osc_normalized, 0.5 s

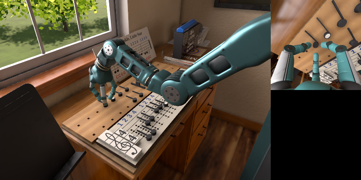R 477 -371 64, 0 0 -100, -88 48 0, 33, tips 0 -24 152, 22 13 153, -22 13 152. Base. Camera 432 315 528, -11 -84 -53, -99 15 -3

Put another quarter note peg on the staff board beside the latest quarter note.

[0.005, -0.001, -0.035, 0.000, 0.000, 0.000, 0.54, 0.000, 0.000, 0.000, 0.000, 0.000, 0.000, 0.000, 0.000, 0.000, 0.000, 0.000, 0.000]
